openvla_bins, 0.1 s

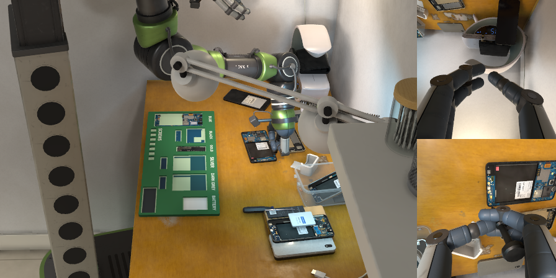R 184 28 1687, -3 69 73, -20 -71 67, 0, tips 0 4 125, 12 -1 128, -12 4 128. L 95 -357 1783, 76 57 31, 8 -55 83, 4, tips 0 11 146, 12 -10 147, -12 -10 147. Base. Camera 1054, 0 -81 -58

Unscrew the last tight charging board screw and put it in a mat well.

130 127 130 129 91 102 0 128 128 128 128 128 128 128 128 128 128 128 128 128 128 128 9 128 128 128 128 128 128 128 128 128 128 128 128
